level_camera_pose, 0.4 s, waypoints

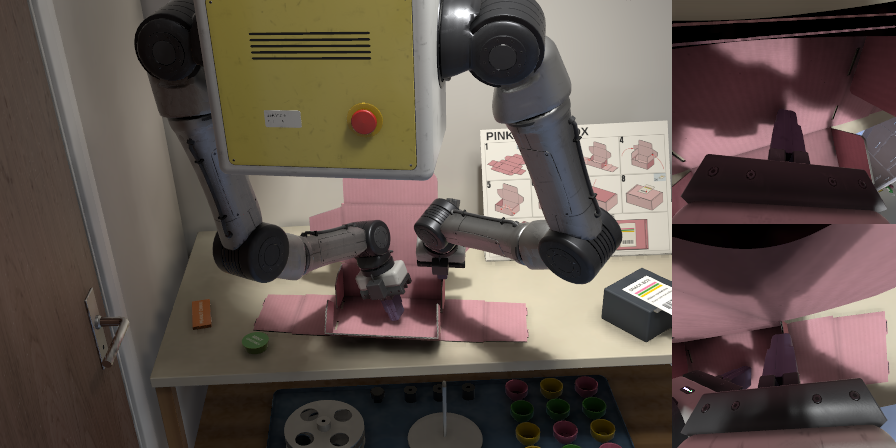R 152 929 1463, 8 88 47, 98 0 -18, 0. L 50 1000 1423, 29 95 -13, 87 -32 -36, 0. Base. Camera 1028, -4 48 87, 100 7 0
R538732616508588547598500482000 L513750606529595487587468464000 B500500500

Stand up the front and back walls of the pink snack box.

R538733616508588547598500482000 L501731606518598493594481471032
